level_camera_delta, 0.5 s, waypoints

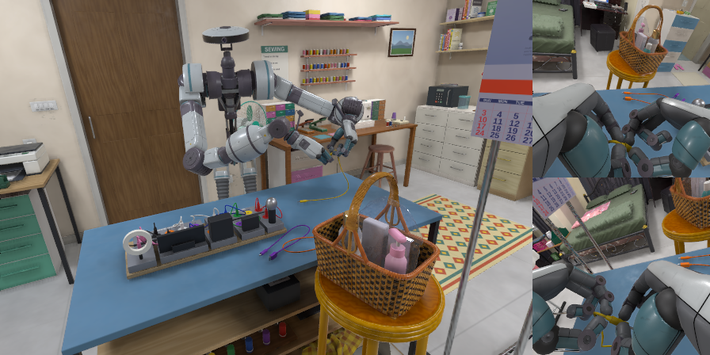R 252 385 1226, 68 60 41, 36 22 -91, 0, tips 24 44 133, 27 69 136, 9 55 79. L 268 367 1232, -64 76 -13, -39 -17 90, 0, tips 24 -46 133, 27 -70 136, 9 -55 93. Base. Camera 576, -2 35 94, 100 4 0

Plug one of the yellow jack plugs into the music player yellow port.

R500500500500500500501t501506498i501493496m500500500 L500500500t500494500i499499500m500500500
